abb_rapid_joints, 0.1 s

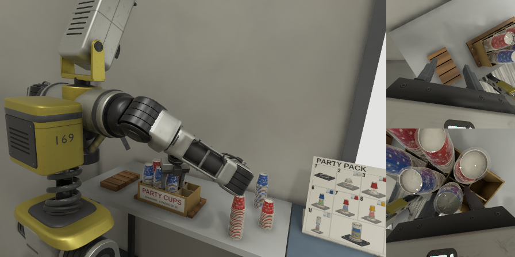R joints 46 42 -69 121 -128 80 21, 372 -89 111, 19 24 -95, 77 -64 -1, 63. L joints 78 71 -88 125 -107 62 22, 416 227 198, 34 -23 -91, -57 -82 0, 63. Torso joints 467. Base. Camera -374 -617 555, 84 50 -22, 52 -85 7
T_ROB_R: MoveAbsJ [46.3,41.6,-68.7,121.3,-128.2,80.4,21.4], vmax, fine, tool0;
T_ROB_R: g_MoveTo 63.2;
T_ROB_L: MoveAbsJ [78.2,71.1,-87.9,125.1,-107.3,62.1,22.1], vmax, fine, tool0;
T_ROB_L: g_MoveTo 63.0;
Set_torso [466.9];
Set_base [0.0,0.0,0.0];

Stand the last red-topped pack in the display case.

T_ROB_R: MoveAbsJ [47.5,41.7,-67.8,122.4,-126.6,82.0,21.9], vmax, fine, tool0;
Set_base [-0.2,0.0,0.0];
